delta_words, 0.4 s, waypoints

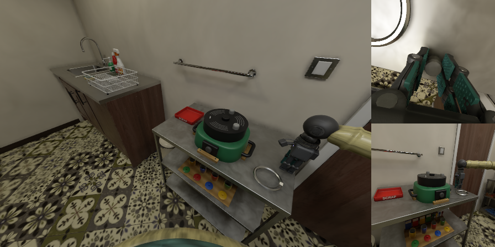R 479 506 347, 0 100 0, 63 0 78, 27. Camera 530, 0 60 80, 100 0 0

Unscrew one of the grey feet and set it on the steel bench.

R left 1 down 5 close 27
